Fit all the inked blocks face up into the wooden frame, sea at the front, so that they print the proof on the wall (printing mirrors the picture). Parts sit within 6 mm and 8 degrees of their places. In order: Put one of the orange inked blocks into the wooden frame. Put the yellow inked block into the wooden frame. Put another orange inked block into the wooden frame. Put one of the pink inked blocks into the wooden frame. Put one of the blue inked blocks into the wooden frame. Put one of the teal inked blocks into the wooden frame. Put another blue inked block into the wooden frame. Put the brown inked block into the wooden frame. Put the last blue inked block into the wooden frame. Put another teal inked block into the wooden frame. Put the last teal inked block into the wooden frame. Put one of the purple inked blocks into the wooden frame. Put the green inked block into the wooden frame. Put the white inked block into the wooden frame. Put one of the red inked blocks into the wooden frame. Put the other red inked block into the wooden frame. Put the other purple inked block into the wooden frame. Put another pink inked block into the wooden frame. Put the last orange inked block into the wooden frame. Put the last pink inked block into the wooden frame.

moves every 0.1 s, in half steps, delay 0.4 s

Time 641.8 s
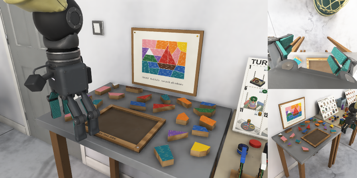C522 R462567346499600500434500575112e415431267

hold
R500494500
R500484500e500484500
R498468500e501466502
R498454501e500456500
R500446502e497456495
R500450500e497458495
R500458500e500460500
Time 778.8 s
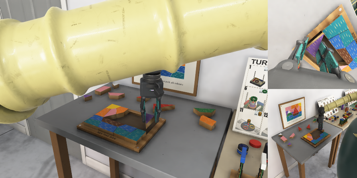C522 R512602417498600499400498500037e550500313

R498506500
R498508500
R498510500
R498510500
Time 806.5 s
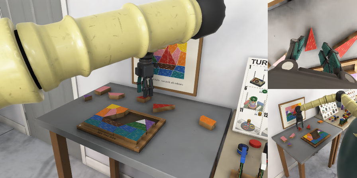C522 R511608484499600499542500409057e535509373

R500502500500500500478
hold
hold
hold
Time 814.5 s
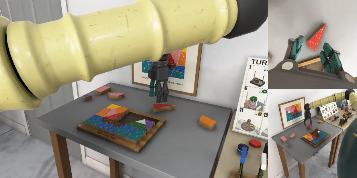C522 R525601460499600498534499406064e545504349

R499524498
R500530500
R500526500
R500520500
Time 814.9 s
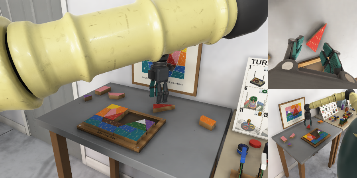C522 R525603460499600498534499406064e545505350

R498514500e502510499
R498512500e502510499
Re502508499
R500502500500500500478
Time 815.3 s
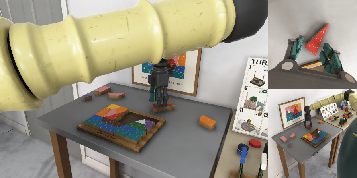C522 R525609460499600498534499406064e545507351

hold
hold
R498498501
hold
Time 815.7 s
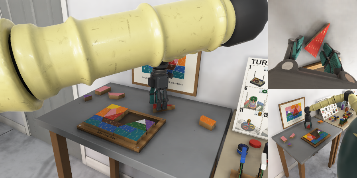C522 R525611460499600498534499406064e545508351

hold
hold
hold
hold
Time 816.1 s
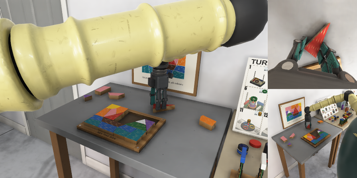C522 R525611460499600498534499406047e545508351

hold
R498488500
R497476497
R489460493500498500500
R479450485500492500500
R458458469500474500500e506484468
R437474454500456500500
R423488444500438500500
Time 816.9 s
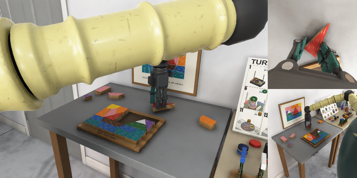C522 R525607460499600499534499406047e545506349

R416496440500424502500e507498471
R413502437498420501500e506502475
R416500440498420501500e505502479
R421500443500430502500e504502483
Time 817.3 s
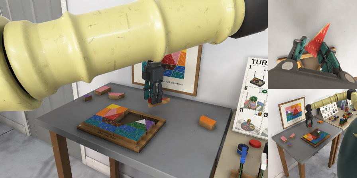C522 R514599452500600500556500417047e546502342

R428502449500442502500e503500488
R439504456500456502500e502502492
R451506465500470500500e501504496
R468506478500484500500
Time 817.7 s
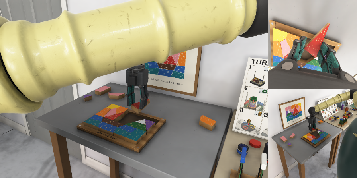C522 R496599438500600499593500463047e548502337

R483506487
R491504496
R494504499
R496502499
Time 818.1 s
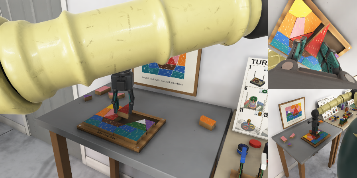C522 R484600429500600500600500492047e548503336

R498500500500498500500
hold
hold
hold
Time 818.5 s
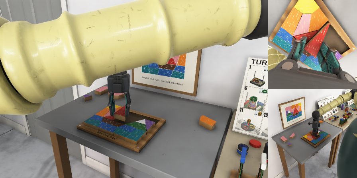C522 R482601428499600499600501493047e548503336

R498500500
R499502498
R500504498
R500506498498500500500
R500506500
R498506501
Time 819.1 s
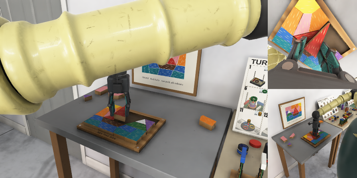C522 R482602428499600499600501494047e548503336

R498506500
R496506499
R496506499
R496506499
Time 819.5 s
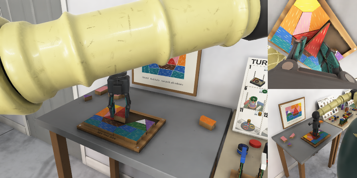C522 R482603428499600498600501494047e548503337

R496506499
R496506499
R496506499
R496508499
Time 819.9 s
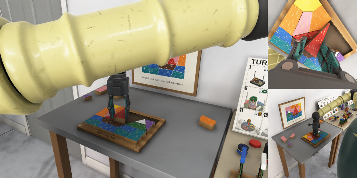C522 R482605428499600498600500494047e548504338

R498506500
hold
hold
hold
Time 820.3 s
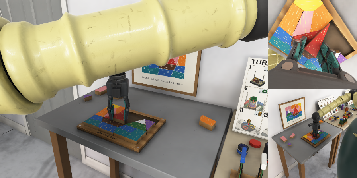C522 R481606427499600498600500494047e548504339

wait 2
R500500500
R500502500
hold
R498500500500500500514
R498500500500500500508
hold
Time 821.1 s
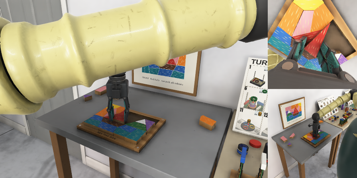C522 R481607427499600498600500494047e548504339

hold
R500498500
R500488502e500502498
R497476503
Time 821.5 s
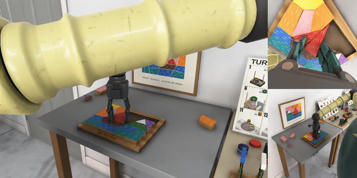C522 R481607427499600498600501494055e548504339

R486466515500504500500
R473458534500510500500
R455466563500516498500e473478574
R440484586500522498503e464484602
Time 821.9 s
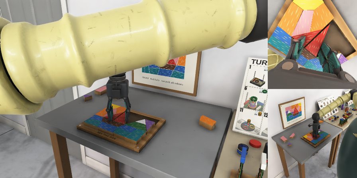C522 R481605428499600498600501494055e548504338

R431496596500530500503e455490615
R428498598500534500503e449492615
R426498597500536500496e443494612
R428498600502538500500e439496606
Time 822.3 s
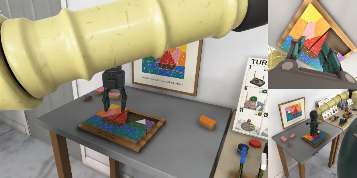C522 R474598437500600498599500484055e542499353

R428500598502538500500e436500600
R430500598502536500500e431502596
R431502596502532500500e430506590
R434502591502528499500e433510580
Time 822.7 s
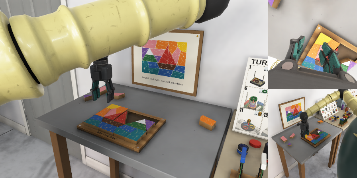C522 R456598462500600498590499455054e530498378

R444506577502522499500e440514568
R458510562502514500500
R474512539502508500500
R487512517
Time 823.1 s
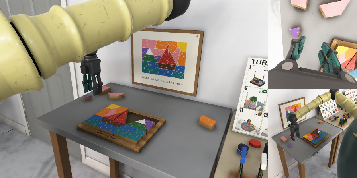C522 R443598480499600497577499437054e514499398

R497510505
R500504502
hold
hold
